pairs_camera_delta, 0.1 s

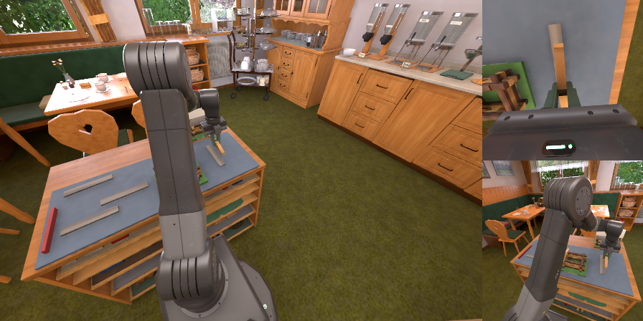R -125 -91 841, 0 71 70, 86 -36 37, 15. Base. Camera 1402, 0 -72 -70

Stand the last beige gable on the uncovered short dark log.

position x=-37 y=+16 z=-38 rotation rx=-0.1 ry=-0.4 rz=-0.3 grip=-6 | base forward=+0 left=+0 turn_left=+0.0
